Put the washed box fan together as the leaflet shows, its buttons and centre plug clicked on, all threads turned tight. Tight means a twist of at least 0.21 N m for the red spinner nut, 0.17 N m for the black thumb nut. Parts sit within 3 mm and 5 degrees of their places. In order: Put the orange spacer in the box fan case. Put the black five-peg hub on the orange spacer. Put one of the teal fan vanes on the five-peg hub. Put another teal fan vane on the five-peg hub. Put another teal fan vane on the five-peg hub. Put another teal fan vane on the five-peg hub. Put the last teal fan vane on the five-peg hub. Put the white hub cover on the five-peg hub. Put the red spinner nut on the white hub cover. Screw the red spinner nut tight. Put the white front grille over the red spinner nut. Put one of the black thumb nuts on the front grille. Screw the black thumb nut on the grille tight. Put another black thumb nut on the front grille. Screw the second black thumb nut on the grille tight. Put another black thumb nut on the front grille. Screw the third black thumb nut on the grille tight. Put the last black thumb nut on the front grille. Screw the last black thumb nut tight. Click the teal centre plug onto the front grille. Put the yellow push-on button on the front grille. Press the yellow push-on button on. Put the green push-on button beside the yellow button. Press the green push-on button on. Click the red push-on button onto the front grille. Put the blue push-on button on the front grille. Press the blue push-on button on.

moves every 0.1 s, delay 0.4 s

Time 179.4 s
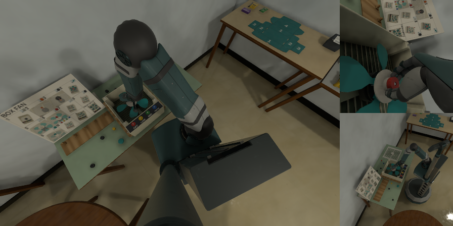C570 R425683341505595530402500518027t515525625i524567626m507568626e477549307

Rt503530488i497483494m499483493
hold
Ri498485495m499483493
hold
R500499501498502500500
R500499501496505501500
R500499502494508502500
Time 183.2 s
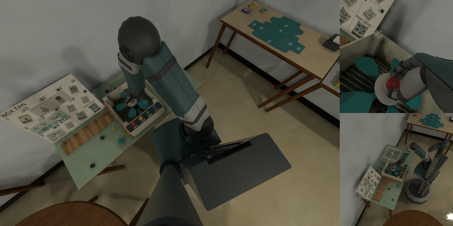C570 R425683341488599489433500574030t513524624i525567625m507572625e478549310

R500500500500499500500
R499500500503495497500m500499500
R499499499505489494500
R499499498507486493500
R499499498508485493500
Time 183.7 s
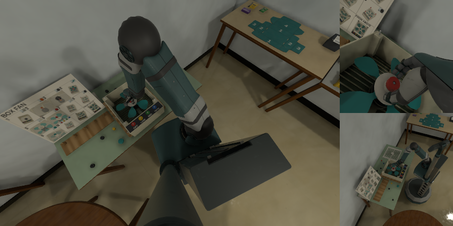C570 R425683341488599489433500574047t515516624i524578626m506578626e479549310

R499500498509484494500
R499500498510484494500
R500500498510484495500
R499500498510484495500
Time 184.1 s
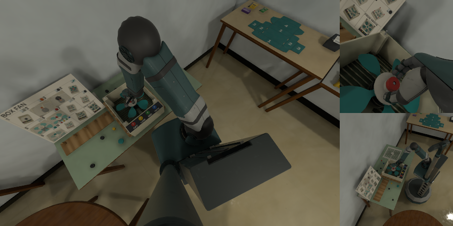C570 R425683341496600495424500564046t515516624i524578626m506577626e478549309

R500501497510484495500
R500501497510485496500
R500501498510487497500
R500501498509489498500
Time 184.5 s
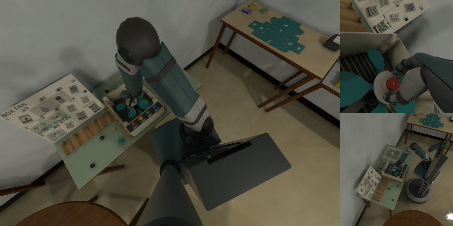C570 R425683341504600509411500545046t515516624i524578626m506577626e478549308

R500501499505493499500
hold
hold
R501500500500500500500t500505500i500495500m500495500
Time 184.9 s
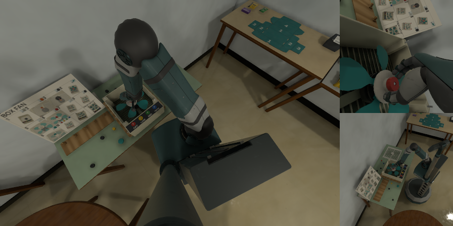C570 R425683341506597525403500524046t515516624i524578626m506577626e477549307

hold
R500500500i500495500m500494500
Rt500504500i500495500m500494500
Rt500504500i500495500m500494500
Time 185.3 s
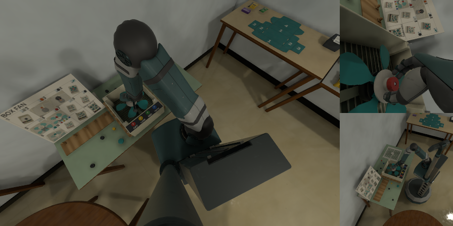C570 R425683341506595530402500518046t515516624i524577626m506577626e477549307

Rt500504500i500494500m500494500
Rt500504500i500494500m500500499
Rt500504500i500494500
Rt500505500i500499500
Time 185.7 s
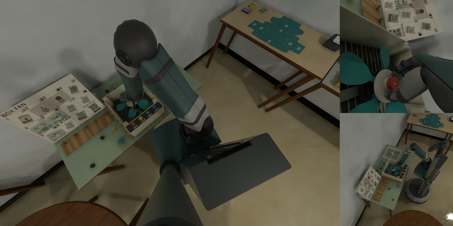C570 R425683341506595530402500518033t515522624i524571626m506570626e477549307

Rt500506499i499496499m500495499
Rt501517495i499490497m500489497
Rt503527490i498484494m499484494
Rt503529489i498483494m499484494
Rt503527490m499485495
Rt503525491i497485495m500486495
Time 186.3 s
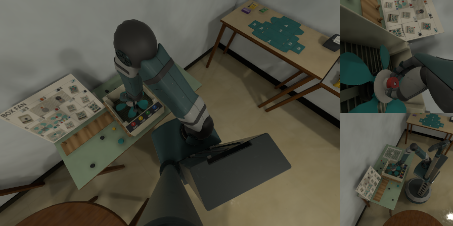C570 R425683341505595530402500518026t515527625i524567626m506568625e477549307

R500499500497503501500t503522493i497486496m500488496
R500499501495507501500t504525491i497485495m500486495
R501499501493509502500t504529489i498484495m499485494
R501499501493509502500t505530488i498483494m499484494
R501499502494509502500
R501499502494509502500
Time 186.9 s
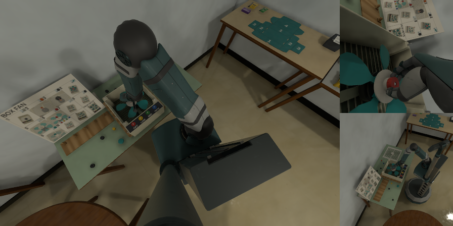C570 R425684341506596529402500520023t514527624i524565625m506567625e477549307

R500499502494509502500
R500499502494509502500
R501499502494509503500
R502499503494510503500
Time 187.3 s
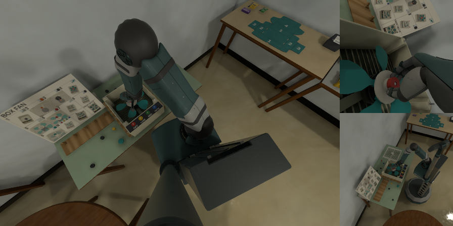C570 R425684341506598519405500532022t514528624i524564625m506567625e477549308

R502499503494510503500
R502499503495509503500
R502499503495509504500
R502499503494510504500
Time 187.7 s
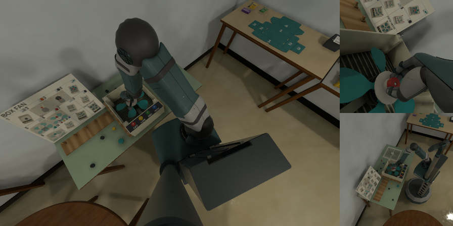C570 R424683341504599509410500544021t515529624i524563625m506567625e478549308

R502499503494510504500
R502499503495510504500
R503500503495510504500
R503500503495509504500
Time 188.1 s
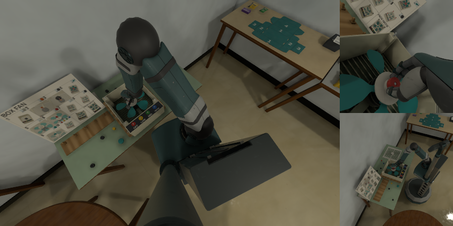C570 R424683341500600501417499555020t515529624i525563625m506567625e478549309

R503500503495509504500
R503500503495509504500
hold
hold
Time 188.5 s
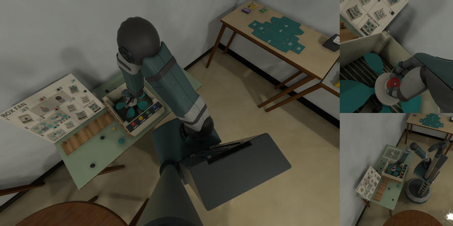C570 R424683341494600494425499566020t514529624i524562625m506567625e478549310

Rt507529489
hold
Rt505522493i497490497m499488496
Rt501508498i499496499m500496499
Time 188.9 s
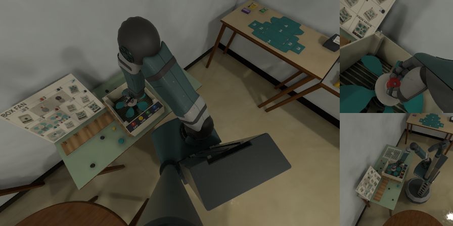C570 R424683341488599490432500574020t514529624i525562625m506567625e478550310

Rt499499500i500501500m500501500
Rt500497500i500503500m500503500
R502500501t500496500i500505500m500505500
R501500500t500488500i500514500m500513500
Ri500515499m500508500
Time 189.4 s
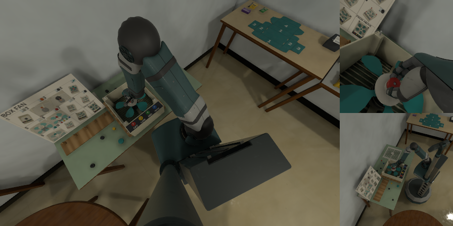C570 R424683342488599490432500574022t514528624i525563625m507567625e478549310

Rt501493500i499510500
Rt501499500i499502500
Ri499498500
R500498500
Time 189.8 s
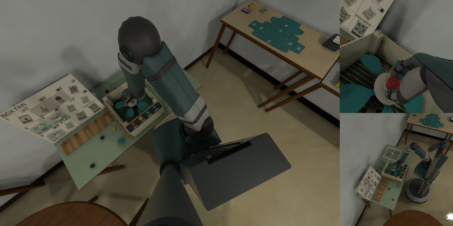C570 R425683341488599489433500574039t514520624i525573626m507576625e478549310

R500491500501499500500i500499500
R499484500502496498500t500501500
R498485500505488493500t500505500i500498500m500498500
R497491500509478487500t500500501i500501500m500499500
R496494499513467481500t500504500i500498500m500498500
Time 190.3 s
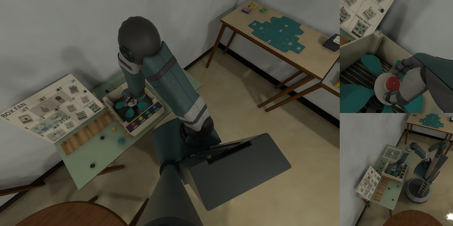C570 R425683341488599489433500574046t515516624i524578625m507578625e479549310

R495494498515458477500t500499500i500499500m500499500
R496494497516453476500i500499500
R497495498515451477500t500498500
R498495498514450478500
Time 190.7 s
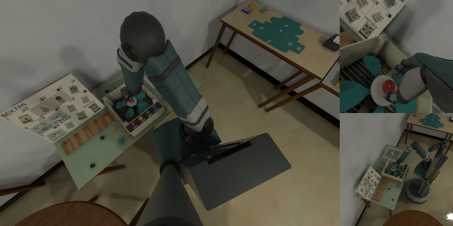C570 R424678342499600496421502561043t515519624i524577625m507577625e481546307

R499496497513449479500
R500497497511448481500
R501497498510447481500
R501497500508446482500
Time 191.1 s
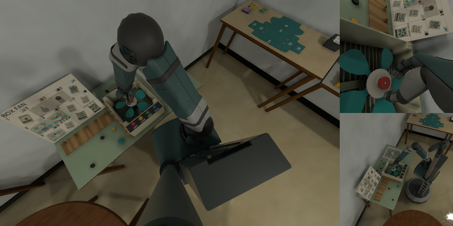C570 R424675342525593527403525504042t515518624i524576625m507576625e481545304

R502497501507446483500
R501499504505446484500
R500501506503446485500
R500502507501448487500
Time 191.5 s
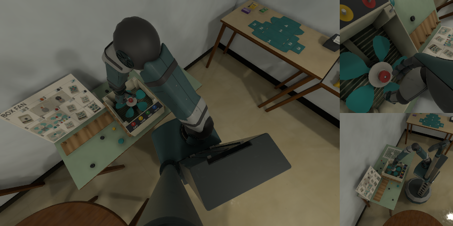C570 R423673342515579560436554446043t515518625i524576625m507576625e479546303

R501503506499452489500
R501503505498462491500
R501505503498473494500
R500510502499486497500
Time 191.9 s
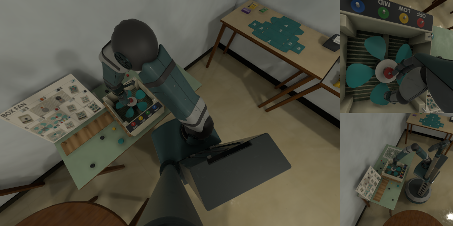C570 R422672344481574565505566425043t515518625i524576625m507576625e477547303

R500513501500499499500
R502510501500524500500
R503506503500547500500i500503501m500503501
R503505503500559500500i501506501m500505502
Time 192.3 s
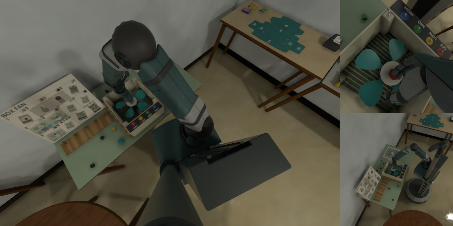C570 R422674345459579545553561441043t515518625i524576625m507576625e476549306

R503505503501562501500m500506502
R505505502501562501500i501508501m500507502
R505505501500562501500i501509501m500508502
R505506501500562500500m500508503
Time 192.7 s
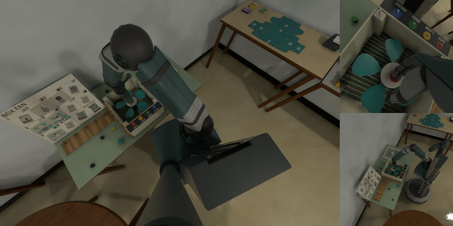C570 R423677346475580554534560427039t515518625i523572625m507572624e473552307

R505506500500563500500i501509501
R505507498500563500500m499508503
R504507497500562500500i501509501
R503507496499562500500i502510501m499508503
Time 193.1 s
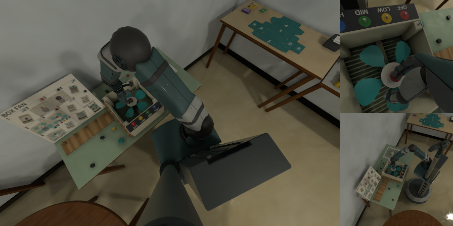C570 R427677346526580554466560428041t515518625i523573625m507574624e472553309

R502507495499562500500m500509503
R502507495499562499500i502511501
R501507494498562499500i502512501m500510503
R499507495499562499500
